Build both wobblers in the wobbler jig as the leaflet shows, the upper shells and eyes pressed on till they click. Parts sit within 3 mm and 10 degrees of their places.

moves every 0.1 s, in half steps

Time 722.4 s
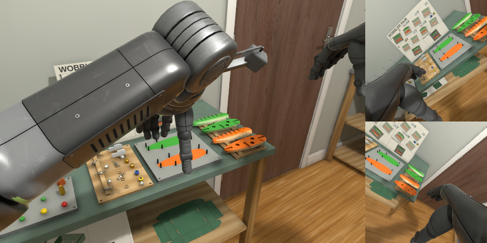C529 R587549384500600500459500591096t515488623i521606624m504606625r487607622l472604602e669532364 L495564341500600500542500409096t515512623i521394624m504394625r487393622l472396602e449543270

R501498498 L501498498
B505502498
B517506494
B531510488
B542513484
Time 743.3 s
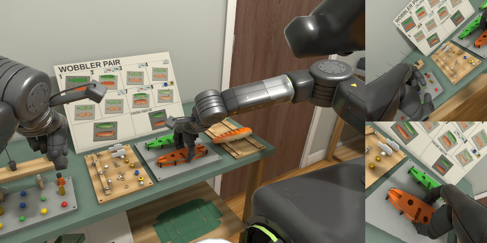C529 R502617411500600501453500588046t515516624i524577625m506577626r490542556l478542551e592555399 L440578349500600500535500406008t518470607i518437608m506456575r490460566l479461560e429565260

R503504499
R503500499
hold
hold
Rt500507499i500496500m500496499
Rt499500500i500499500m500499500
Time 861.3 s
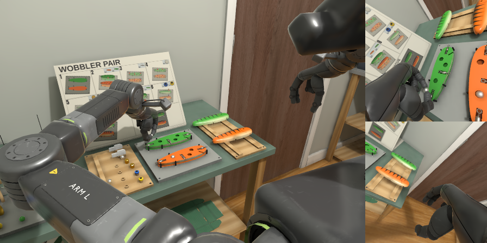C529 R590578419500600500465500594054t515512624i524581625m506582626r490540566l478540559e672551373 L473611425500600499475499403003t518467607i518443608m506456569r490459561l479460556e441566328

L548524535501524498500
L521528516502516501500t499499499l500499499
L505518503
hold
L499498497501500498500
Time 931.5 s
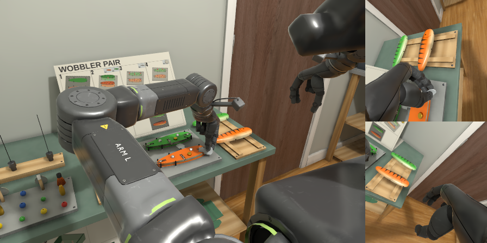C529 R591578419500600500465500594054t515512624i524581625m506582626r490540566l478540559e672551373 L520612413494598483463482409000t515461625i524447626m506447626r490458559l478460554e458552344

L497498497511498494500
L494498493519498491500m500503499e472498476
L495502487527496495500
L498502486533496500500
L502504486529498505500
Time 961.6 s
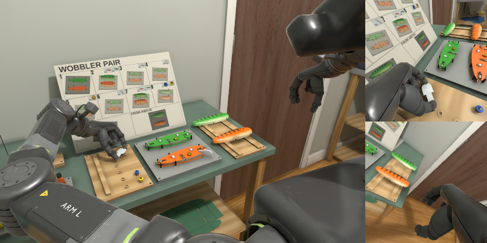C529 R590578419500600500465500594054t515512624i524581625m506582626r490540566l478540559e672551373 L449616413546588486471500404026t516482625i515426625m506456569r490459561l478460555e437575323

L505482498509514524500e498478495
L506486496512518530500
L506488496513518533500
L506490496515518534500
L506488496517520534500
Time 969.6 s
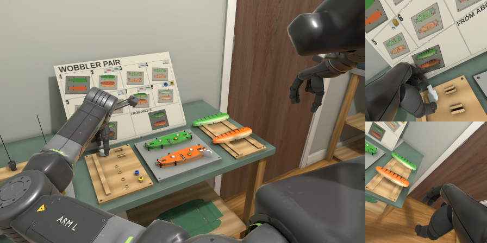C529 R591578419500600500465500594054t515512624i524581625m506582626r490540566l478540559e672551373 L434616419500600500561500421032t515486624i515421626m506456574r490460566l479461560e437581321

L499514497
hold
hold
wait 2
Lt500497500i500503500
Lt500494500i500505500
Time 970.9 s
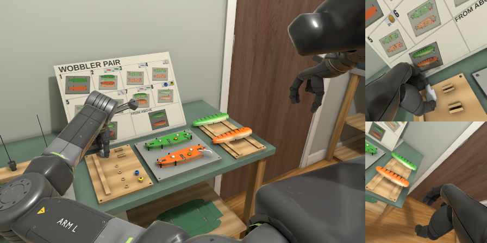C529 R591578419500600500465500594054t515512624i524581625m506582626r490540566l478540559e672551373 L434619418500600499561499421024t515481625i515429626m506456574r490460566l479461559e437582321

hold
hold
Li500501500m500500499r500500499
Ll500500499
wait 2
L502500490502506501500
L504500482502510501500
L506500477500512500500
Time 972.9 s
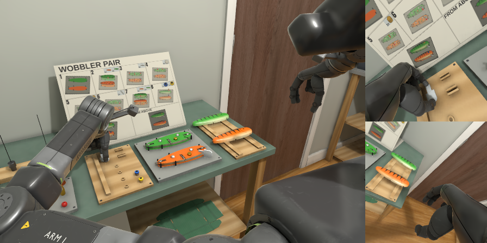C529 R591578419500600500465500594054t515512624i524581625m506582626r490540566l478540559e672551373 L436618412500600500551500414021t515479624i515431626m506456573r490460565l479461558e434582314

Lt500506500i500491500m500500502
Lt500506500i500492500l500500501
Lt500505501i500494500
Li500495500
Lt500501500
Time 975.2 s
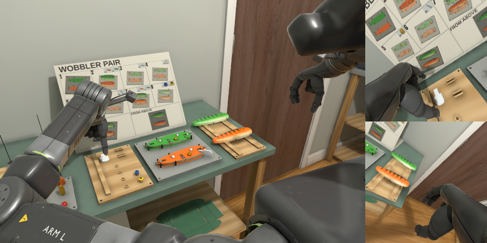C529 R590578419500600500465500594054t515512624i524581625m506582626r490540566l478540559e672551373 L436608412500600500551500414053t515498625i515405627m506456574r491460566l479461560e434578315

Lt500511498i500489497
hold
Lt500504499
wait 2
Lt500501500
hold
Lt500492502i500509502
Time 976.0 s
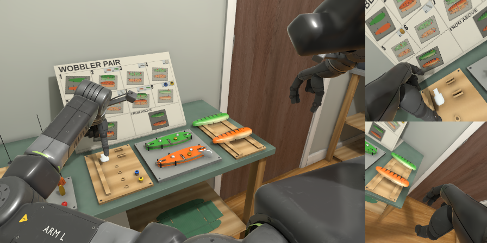C529 R590578419500600500465500594054t515512624i524581625m506582626r490540566l478540559e672551373 L436608412500600500551500414072t515512623i515395624m506456574r491460566l479461560e434578315

Lt500489502i500515502
Lt500489501i500516497
Lt500490499i500512492
Lt500491495i500511485
Lt500490489i501509486
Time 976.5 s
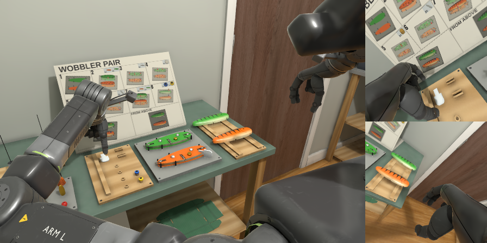C529 R590578419500600500465500594054t515512624i524581625m506582626r490540566l478540559e672551373 L436608412500600500551500414048t515498624i515415620m506456574r491460566l479461560e434578315

Lt501488483i501504492
Lt501491490i500500499
Lt499501501i500501498m500500499r500500499l500500499
Lt499501500i500501498m499500500r499500500l501500500
Li500501500m500500499
Lt500498496i500499501r500500499l500500499
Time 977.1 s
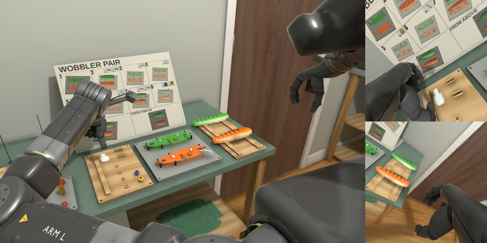C529 R590578419500600500465500594054t515512624i524581625m506582626r490540566l478540559e672551373 L436608412500600500551500414033t515486611i516422609m506456574r490460566l479461560e434578315

Li500500501
Lm500500499
Lr500500499
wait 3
L501500498
L500510496e497498497
L502522492500502500500
L501536494
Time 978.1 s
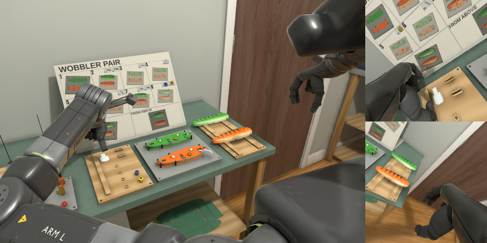C529 R590578419500600500465500594054t515512624i524581625m506582626r490540566l478540559e672551373 L436610412500600500551500414032t515485609i516422609m506456573r490460564l478461558e433579314

L502544496
L502540496
L502526496501502498500
L501512498
L501502498500500500500
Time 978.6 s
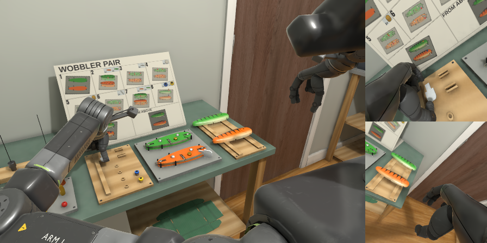C529 R590578419500600500465500594054t515512624i524581625m506582626r490540566l478540559e672551373 L436619411500600500549500413032t515485609i516422609m506456573r490460564l478461558e433582313

L501498498
hold
hold
L500504500
L500512500
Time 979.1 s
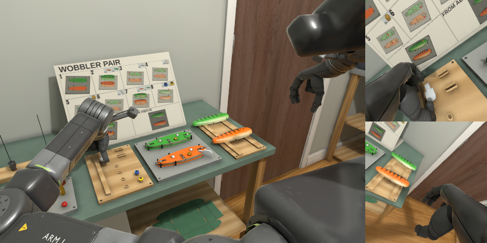C529 R590578419500600500465500594054t515512624i524581625m506582626r490540566l478540559e672551373 L436620411500600500549500413032t515485609i516422609m506456573r490460564l478461558e433582313

L500518500
L499516497
L499510497
hold
hold
Li500500499
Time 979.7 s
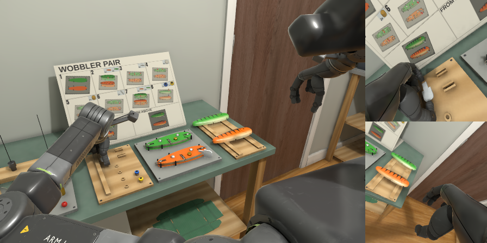C529 R591578419500600500465500594054t515512624i524581625m506582626r490540566l478540559e672551373 L436623412500600500549500413032t515485609i516422609m506456573r490460564l478461558e433584313

Lt500497500i500503499m500500499r500500499l501499499
Lt500496500i500504499m500500497r500500497l501499497
hold
Lt501495498i501503499m500500497r500500497
Li500503499m500500497r500500497l500500498
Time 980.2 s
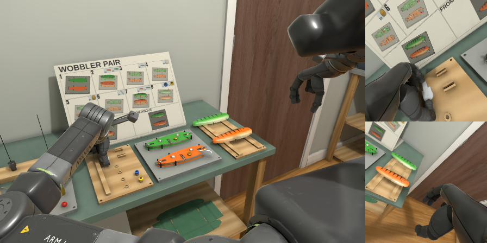C529 R591578419500600500465500594054t515512624i524581625m506582626r490540566l478540559e672551373 L436623411500600500549500413026t515482607i517426607m506456569r490460561l479460555e433584313

Lt501496498m500500497l500500498
L501500498t501496499i501504499m500500497r500499498l500500498
Lm500500497r500499498l500499498
Lm500499498
Lt500496499r499499499
Li500504499
hold
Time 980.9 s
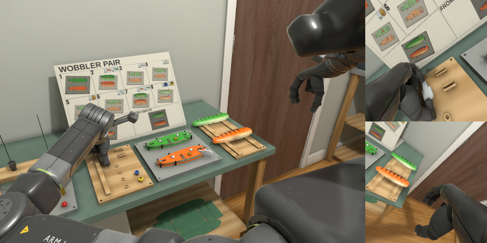C529 R590578419500600500465500594054t515512624i524581625m506582626r490540566l478540559e672551373 L436623412500600500549500413026t516481607i517426607m506455565r490458558l478459552e433584313

hold
L501494498
L501488498
L501480498
L501478498
L498476499
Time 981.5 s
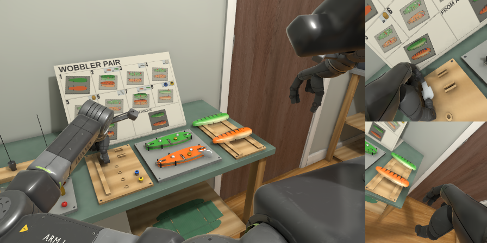C529 R590578419500600500465500594054t515512624i524581625m506582626r490540566l478540559e672551373 L436621411500600500549500413026t516481607i516426607m506455565r490458558l478459552e433583313

L498478499
L501486498
hold
L501498498
hold
hold
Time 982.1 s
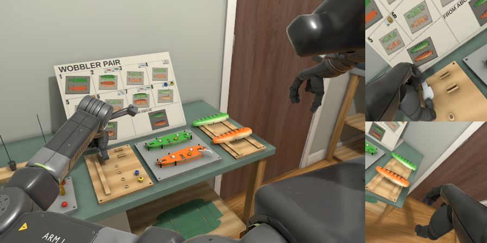C529 R590578419500600500465500594054t515512624i524581625m506582626r490540566l478540559e672551373 L436618411500600500549500413026t516481607i516426607m506455565r490458558l478459552e433582313

L502498492500492500500
L504496486501484498500
L506496478503476499500
L508496473503470497500e495496491
L508496468502466496500
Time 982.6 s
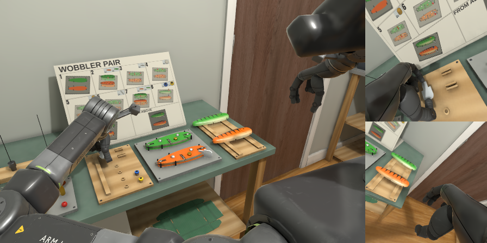C529 R590578419500600500465500594054t515512624i524581625m506582626r490540566l478540559e672551373 L437618407502600502565500424026t516481607i516426607m506455565r490458558l478459552e433582311

L507494466502464496500
L509496467503462497500
L511496467503462497500
L511496467503462499500
L509496467503462499500
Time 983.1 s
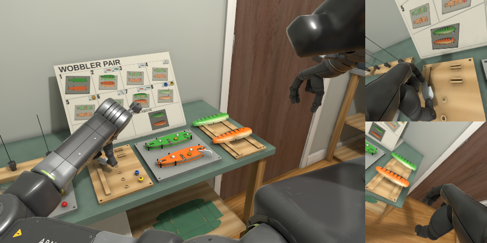C529 R590578419500600500465500594054t515512624i524581625m506582626r490540566l478540559e672551373 L440617399502600506587501451026t516481607i516426607m506455565r490458558l478459552e432583310

L509498467503462499500
L510500465503462499500
L512500466504462500500
L512500466504462500500e504502506
L511500467504462500500e503500508
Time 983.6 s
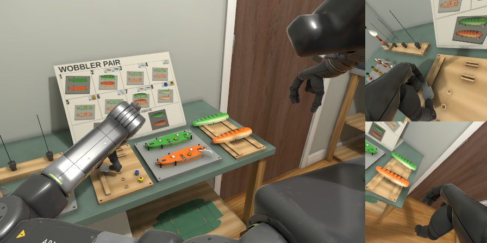C529 R590578419500600500465500594054t515512624i524581625m506582626r490540566l478540559e672551373 L442617390500599511599502483026t516481607i516426607m506455565r490458558l478459552e433584311

L511500467503462499500e501494507
L509502467503462499500t499497499r500499499e500486509
L511498467504462500500e497462507
L511500467504464502500e495442506
L509500467504462502500e498434510
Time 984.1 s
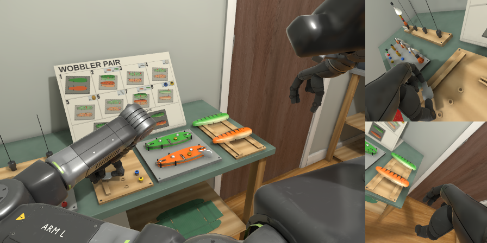C529 R590578419500600500465500594054t515512624i524581625m506582626r490540566l478540559e672551373 L445618383496599514599502514026t516481607i516426607m506455565r490458557l478459552e432577312

L508502468502464501500e500442509
L509502471502468501500e504452511
L508500477502478501500e502468505
L505500480500486500500e500482500
L503500488500494500500e500492500
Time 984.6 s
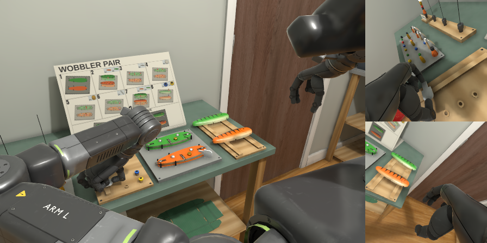C529 R591578419500600499465501594054t515512624i524581625m506582626r490540566l478540559e672551373 L446619377491599514593503538026t516481607i516426607m506455565r490458557l478459552e432567314

hold
hold
hold
L500504500
L499510502e501496503
L500510500e504490506
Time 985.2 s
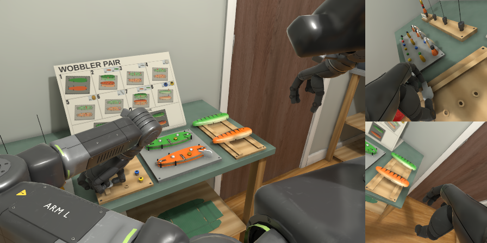C529 R590578419500600500465500594054t515512624i524581625m506582626r490540566l478540559e672551373 L446620376491599514592503538026t516481607i516426607m506455565r490458557l478459552e433566314

L498506499e503488503
hold
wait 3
Li501504499
Lt500499500i500501500
Lt500501500i500499500
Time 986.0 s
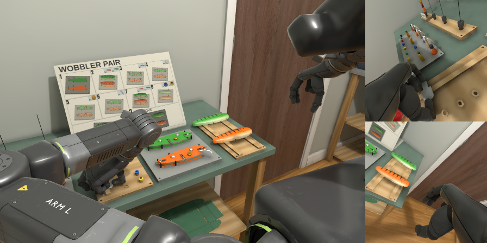C529 R591578419500600500465500594054t515512624i524581625m506582626r490540566l478540559e672551373 L446621377491599514592503538026t516481607i517426607m506455565r490458557l478459552e433564314

hold
Lt499503501i499497500
L501498498t499503501
Lt500502500i500497500m500501503r500500502l500500502
Li500498500m500501505r500500504l501502503
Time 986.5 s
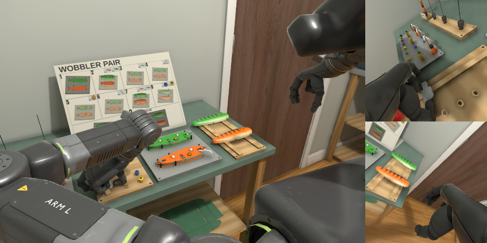C529 R590578419500600500465500594054t515512624i524581625m506582626r490540566l478540559e672551373 L446621377491599514592503538030t515484607i516423607m506456565r490458557l478459552e433565314

Lm500500506l501502506
Lm500500506r500500504
Lr500502504
Lm500500503r500502504l500500502
hold
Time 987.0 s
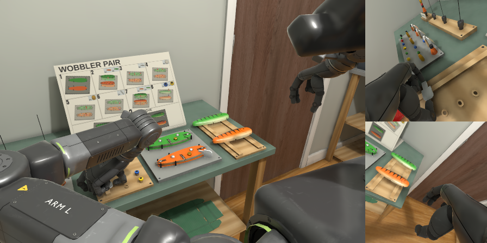C529 R590578419500600500465500594054t515512624i524581625m506582626r490540566l478540559e672551373 L446621377491599514592503538030t515484607i516422607m506456574r490460565l479461559e433565314

Lm500500501
Lr500500501
hold
L501490498498500499500
L501478498495500497500e506474507
L498460499490500493500e508452506
L497440501483500490500e514434509
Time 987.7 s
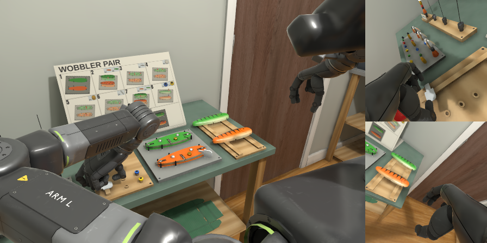C529 R590578419500600500465500594054t515512624i524581625m506582626r490540566l478540559e672551373 L446616376494599509592502538030t515484607i516422607m506456574r490460566l479461559e434560315

L497436501484500488500e517434510
L499448502486500491500e515448507
L498468499492500494500e511468505
L498484499
L501494498498500499500
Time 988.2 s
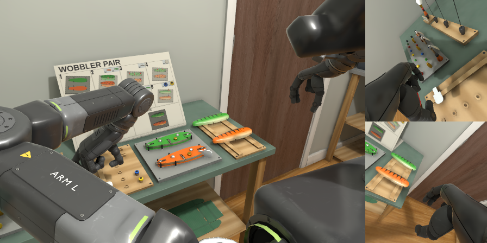C529 R591578419500600500465500594054t515512624i524581625m506582626r490540566l478540559e672551373 L446606377500600500592500538030t515484607i516422607m506456574r490460566l479461559e436548316

hold
hold
hold
L499498497t501502504i499497506
Lt504509512i498489514
Lt500518516i499479516
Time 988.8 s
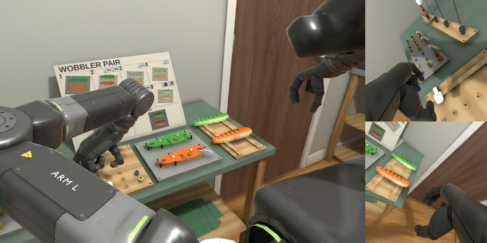C529 R590578419500600500465500594054t515512624i524581625m506582626r490540566l478540559e672551373 L446606377500600500592500538033t516485609i515420611m506456574r490460566l479461559e437548316

Lt497524512i500478510
Lt498518505
Lt500511500i501494500
Lt500504499
hold
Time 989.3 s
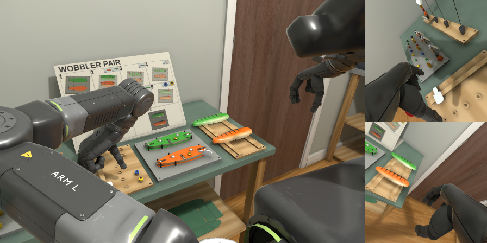C529 R590578419500600500465500594054t515512624i524581625m506582626r490540566l478540559e672551373 L446606377500600500592500538071t516511623i515394624m506456574r490460566l479461559e437548316

L501500498t499494501i500502501
L500508500502506501500t500488501i500507501
L499516502504514502500t500484501i500512501e497494492
L497512501506532501500t500487500i500512500e494486475
L498504499510552502500t500488500i500512500e483490455
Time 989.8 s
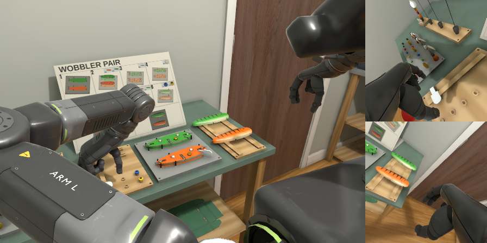C529 R590578419500600499465501594054t515512624i524581625m506582626r490540566l478540559e672551373 L446609377500600501595500531053t515498624i515406626m506456574r490460566l479461559e436547314

L500500496513564501500t500494500i500512500
L501502494513566500500t500494500i500506500
L500502496513568500500i500505500
L497502497512568497500t500494500i500503500m500500499r500500499
L497502497513568495500t500499500i500502500m500501500r500500501
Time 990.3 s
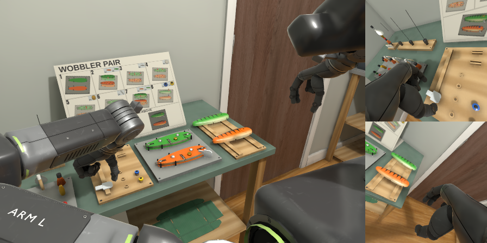C529 R590578419500600500465500594054t515512624i524581625m506582626r490540566l478540559e672551373 L446610377504599512595500467035t515487624i515419625m506456574r490460566l479461559e429552295

L497500497511568494500t500498500i500503500m500501500r500501500
L496502498511570494500t500501500i500499500m500500501r500500501
L496502498510568492500
L496502498510568489500
L498502499508568488500
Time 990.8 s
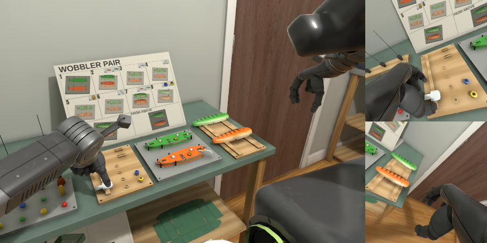C529 R590578419500600500465500594054t515512624i524581625m506582626r490540566l478540559e672551373 L446611377519597513558500418034t515487624i515419625m506457575r490460566l479461559e426561275

L497502501506570487500
L497502503507570485500
L495502502505568485500
L497502503502568486500e497494536
L498500504501568487500
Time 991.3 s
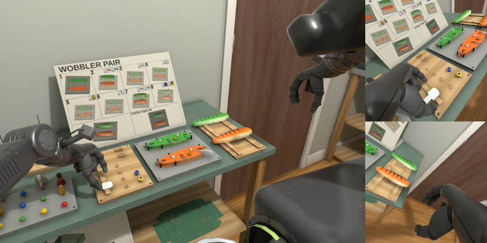C529 R590578419500600500465500594054t515512624i524581625m506582626r490540566l478540559e672551373 L445612377534594502506500400035t515487624i515419625m506456575r490460567l479461559e426563275

L500498504501570487500
L503500503499570488500
L504500506497570488500
L505502504494570489500e516502607
L503502503492570490500
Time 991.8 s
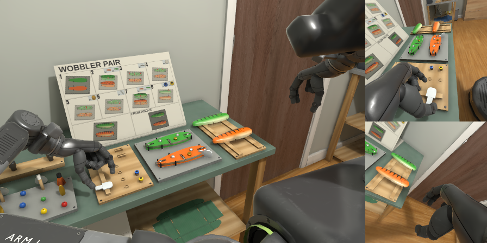C529 R590578419500600500465500594054t515512624i524581625m506582626r490540566l478540559e672551373 L445612378538589477446501416035t515487624i515419625m506456575r490460567l479461559e427564298

L503502503493566492500
L505502503493560492500
L504504500494546495500
L503506499494528499500
L501506498497514501500
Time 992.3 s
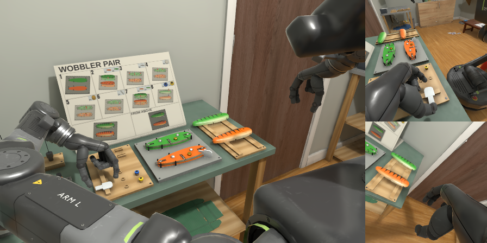C529 R590578419500600500465500594054t515512624i524581625m506582626r490540566l478540559e672551373 L446614378526585454411502454035t515487624i515419625m506456575r490460567l479461559e435567320

hold
hold
hold
L502508496500504500500
L503516495500508500500
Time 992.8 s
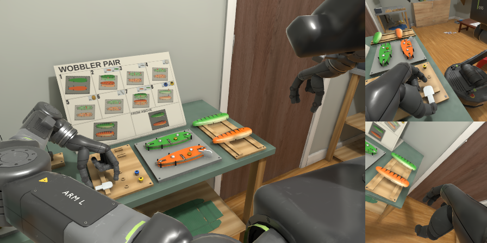C529 R590578419500600500465500594054t515512624i524581625m506582626r490540566l478540559e672551373 L446616377524585453409502458035t515487624i515419625m506456575r490460567l479461559e436567322

L503520495
L502516496e504502506
hold
hold
hold
hold
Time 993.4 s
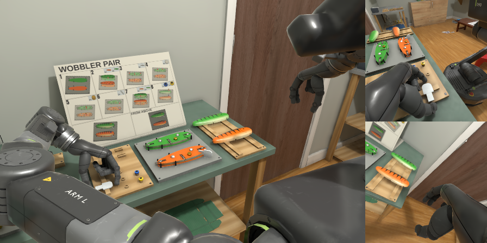C529 R590578419500600500465500594054t515512624i524581625m506582626r490540566l478540559e672551373 L446618377523585452409502459035t515487624i515419625m506456575r490460567l479461559e437568322

Lt500495500i500505500
hold
L501498498t500495500i500505500
Lt500496500i500505500
Lt500496500i500505500
Lt500499500i500501500r500500499
Lt500497499i500503499m500500498r500500498l500500499
Lm500500497r500500497l500500498
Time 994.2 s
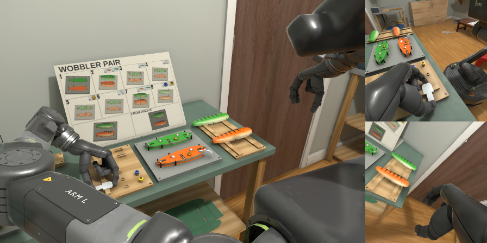C529 R590578419500600500465500594054t515512624i524581625m506582626r490540566l478540559e672551373 L446619377523585452409502459027t515482624i515425625m506456574r490460565l479461559e437568322

Lt500495499i500505499m500500497r500500497l501500497
Lm500500497r500500497
Lm500500497l501499498
Lm500500497r500499498
Ll500499499
hold
L499490497
L499482497
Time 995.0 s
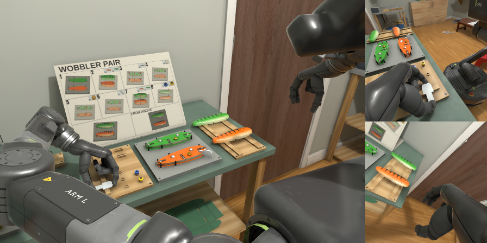C529 R590578419500600500465500594054t515512624i524581625m506582626r490540566l478540559e672551373 L446619377523585452409502459026t515482624i515425625m506456568r490459561l479460555e437568322

L501476498505500503500
L503476499513500506500
L504474502520498509500
L504474506525498512500
L505478513529498513500
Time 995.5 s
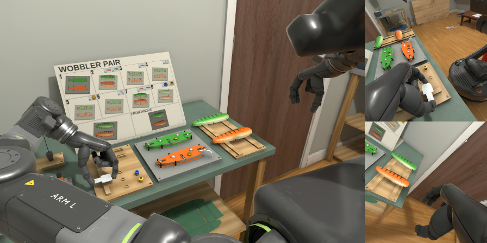C529 R590578419500600500465500594054t515512624i524581625m506582626r490540566l478540559e672551373 L446613378519590461409502459026t515482624i515425625m506456568r490459561l479460555e433564316

L507482519533498515500
L507486523534498516500e487484465
L506490525536498517500e488486464
L506494525537498515500
L507496523535498514500
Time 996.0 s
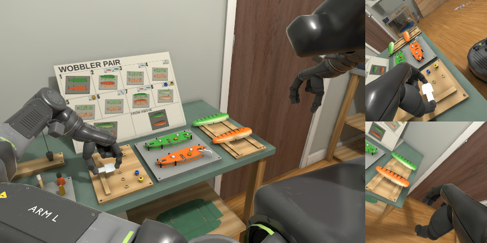C529 R590578419500600500465500594054t515512624i524581625m506582626r490540566l478540559e672551373 L447610386505600494409502458026t515482624i515425625m506456568r490459561l479460555e430561306

L509496524534498516500
L509498524536498517500
L508498526536498517500
L506500525534498516500
L506500525534498516500e495502473
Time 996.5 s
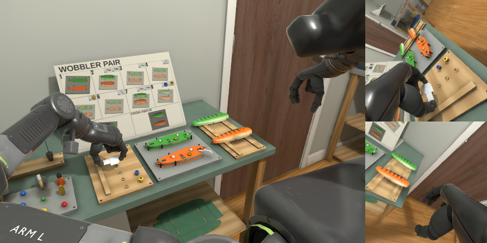C529 R590578419500600500465500594054t515512624i524581625m506582626r490540566l478540559e672551373 L448610394490596525410502457026t515482624i515425625m506456568r490459561l479460555e428562298

L507500523536498517500
L509500524536498517500
L508502526536498517500
L507504528534498516500
L505506527534498516500
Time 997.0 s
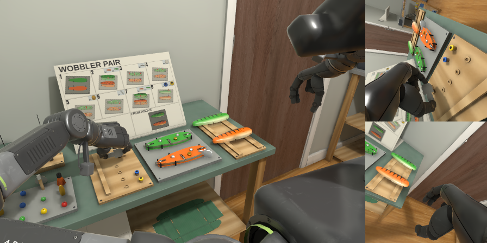C529 R590578419500600500465500594054t515512624i524581625m506582626r490540566l478540559e672551373 L449610402477583551410502456026t515482624i515425625m506456568r490459561l479460555e427564293

L506508525535498519500
L507510523535498519500e499504493
L506512520533498515500
L506516516529500513500
L506520507520500509500
